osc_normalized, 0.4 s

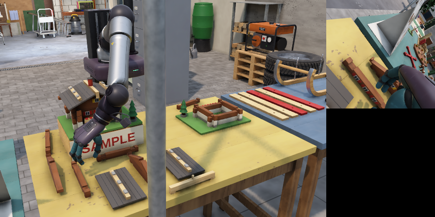R 618 -297 77, -20 -3 -98, 18 -98 -1, 37, tips 14 21 124, 23 73 125, 6 73 125, -10 40 66, -21 39 60. Base. Camera 1502 -489 616, -81 44 -38, 48 88 0

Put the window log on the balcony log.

[0.032, -0.148, -0.163, 0.008, 0.007, -0.167, 0.23, 0.000, 0.000, 0.000, 0.000, 0.000, 0.000, 0.000, 0.000, 0.000, 0.000, 0.000, 0.000, 0.000, 0.000, 0.000, 0.000, 0.000, 0.000]
